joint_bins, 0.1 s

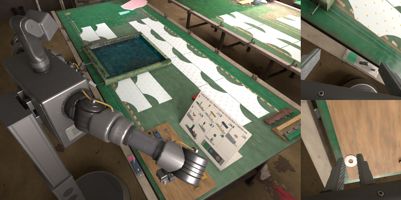R joints 65 72 -122 111 -38 -25 -133, 278 -473 870, 0 0 -100, 95 -30 0, 23. L joints 54 77 -101 113 -13 -25 -73, 428 427 939, 50 -18 -85, 0 -98 20, 110. Torso joints 915. Base. Camera -140 -758 1960, 51 50 -70, 69 -72 -1

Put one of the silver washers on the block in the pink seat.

125 117 128 138 124 115 145 0 128 128 128 128 128 128 128 255 128 128 128 128
